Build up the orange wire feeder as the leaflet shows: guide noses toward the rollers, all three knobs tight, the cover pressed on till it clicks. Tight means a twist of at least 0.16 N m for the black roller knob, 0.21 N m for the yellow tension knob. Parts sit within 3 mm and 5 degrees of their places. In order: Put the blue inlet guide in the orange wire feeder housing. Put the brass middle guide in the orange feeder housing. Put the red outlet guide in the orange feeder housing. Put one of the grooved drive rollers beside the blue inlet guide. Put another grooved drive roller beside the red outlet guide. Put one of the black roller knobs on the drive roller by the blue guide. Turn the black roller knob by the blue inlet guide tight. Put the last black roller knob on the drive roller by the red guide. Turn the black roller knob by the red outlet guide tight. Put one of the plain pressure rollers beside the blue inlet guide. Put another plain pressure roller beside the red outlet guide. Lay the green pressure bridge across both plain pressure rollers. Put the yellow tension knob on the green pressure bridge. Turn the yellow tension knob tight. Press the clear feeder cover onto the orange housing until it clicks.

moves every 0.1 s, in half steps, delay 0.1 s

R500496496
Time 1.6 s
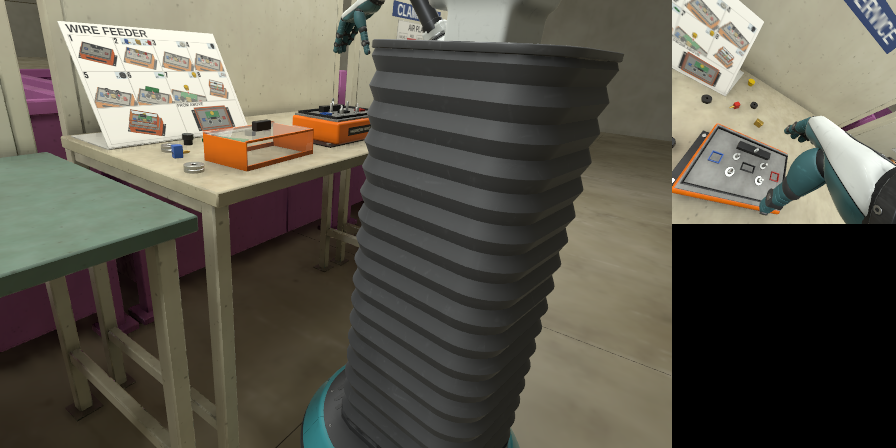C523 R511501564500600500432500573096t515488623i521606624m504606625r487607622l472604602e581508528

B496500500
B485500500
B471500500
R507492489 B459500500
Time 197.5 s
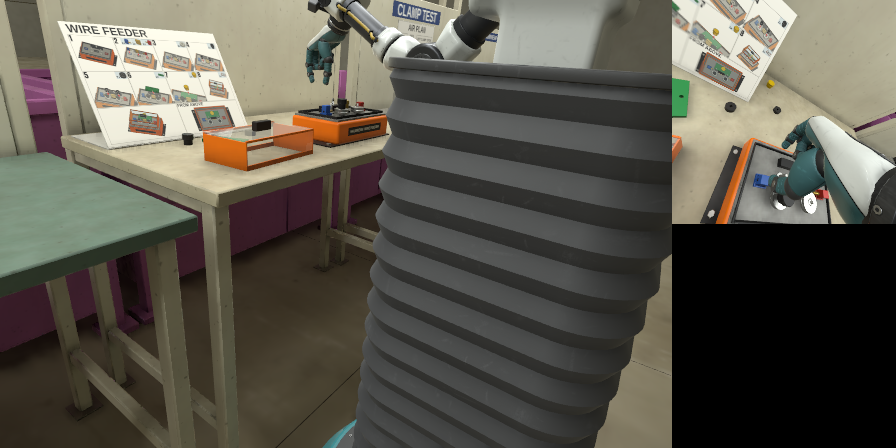C523 R486521548501600500430500571028t515517625i515577626m506544574r490541565l478540559e549506476

R451500482500466502500r500499501l501500501
R451504482500466500500
R451510482500464500500l500499501
R451526482500466502500
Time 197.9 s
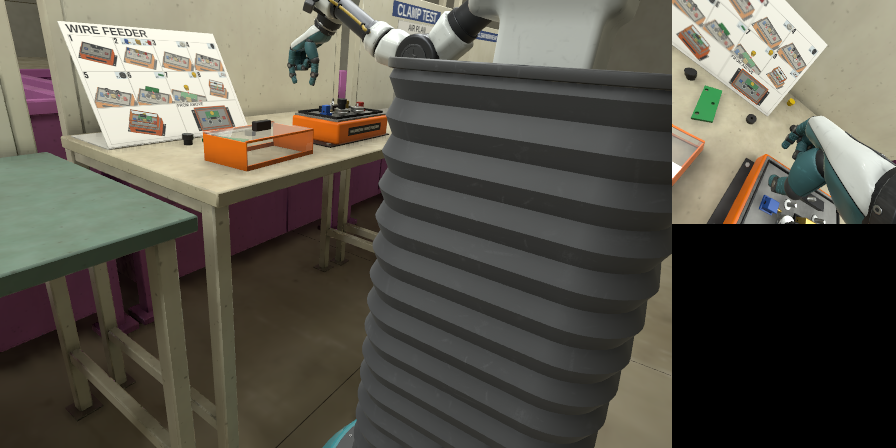C523 R475523545501600500414500551028t515517625i515577626m506544574r490540566l479539560e545502477

R455544484500468502500
R471564489500480502500
R487578493502490500500
R499572494
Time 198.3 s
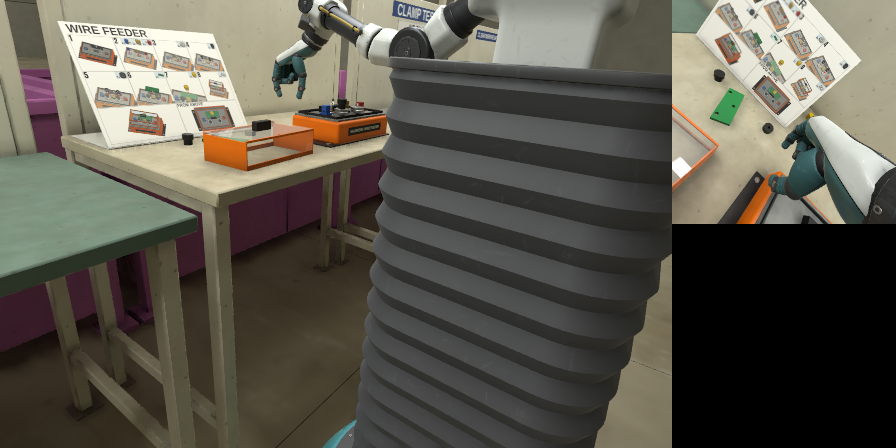C523 R470538544501600500408501539028t515517625i515577626m506544574r490540566l478539560e543502476

R500550496
R502524498
hold
hold
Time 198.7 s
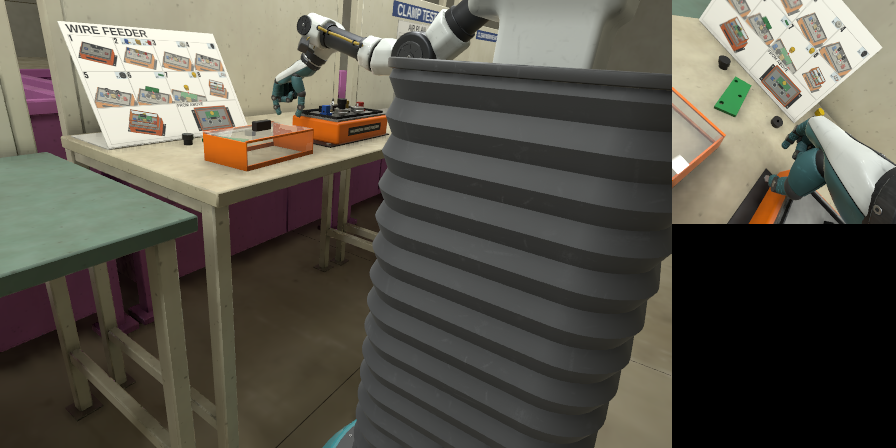C523 R470543544500600501408500540028t515517625i515577626m506544574r490540566l478539560e544503475

hold
B501500504
B505499516
B510498533
B514498548
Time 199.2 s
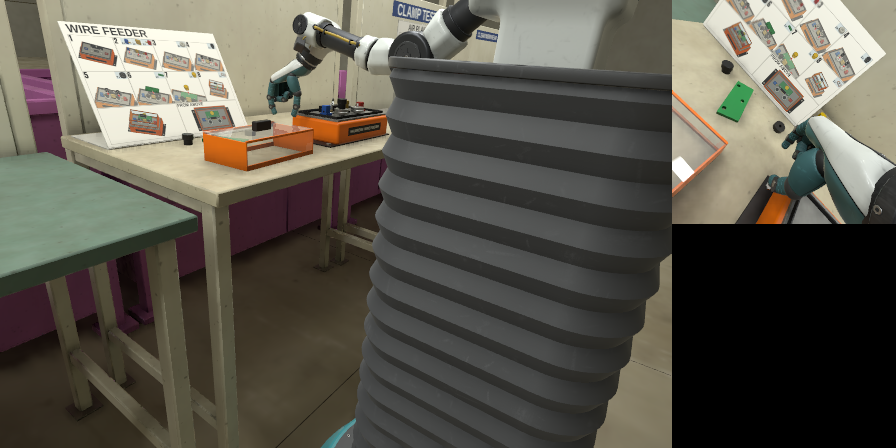C523 R459543539500600501406500533028t515517625i515577626m506544574r490540566l478539560e539503476

B517498560
R496500498500500500500 B519498566
B519497567
R500496496 B517498561
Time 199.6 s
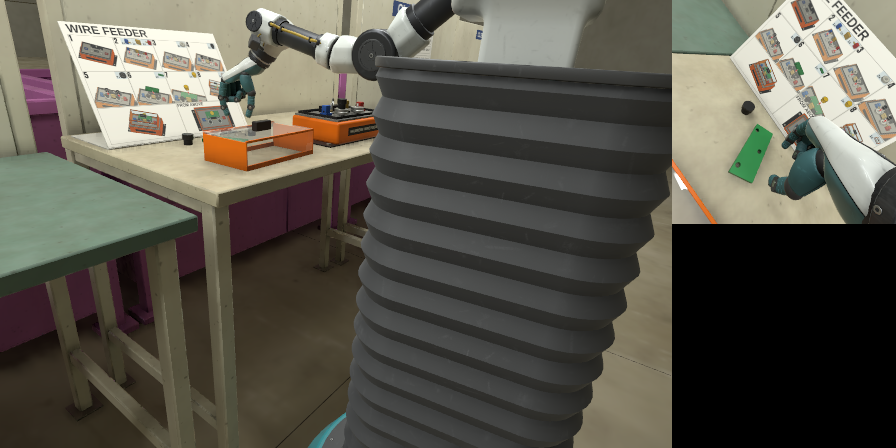C523 R430543524500600500401500517028t515517625i515577626m506544574r490540566l478539560e518503475

B515498553
B511498538
B506499521
hold
